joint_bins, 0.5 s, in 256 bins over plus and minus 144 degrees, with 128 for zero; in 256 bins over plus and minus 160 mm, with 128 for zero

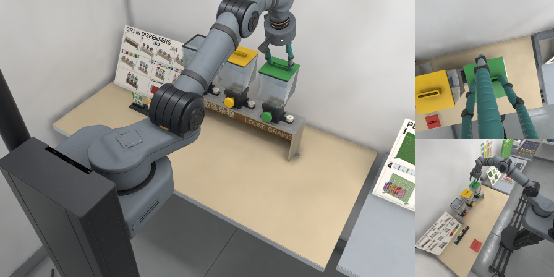R joints 22 -21 58 50 -14 56 -47, 818 -61 409, 40 1 -92, 47 -86 20, 77. Torso joints 977. Base. Camera -332 -500 1164, 60 40 -69, 55 -84 -1

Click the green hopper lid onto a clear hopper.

128 127 126 129 128 128 128 134 128 128 128 128
